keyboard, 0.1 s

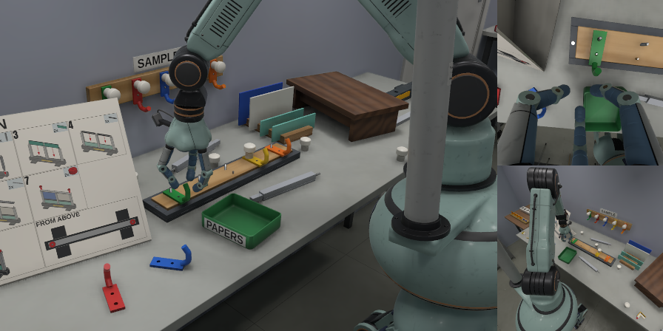R -111 551 962, -4 100 1, 92 3 39, 36, tips 0 -26 146, 23 13 147, -23 13 146. Base. Camera 662, 2 47 88, 100 -4 0

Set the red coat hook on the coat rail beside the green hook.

> a5 f1 s16 i1 q9 j2
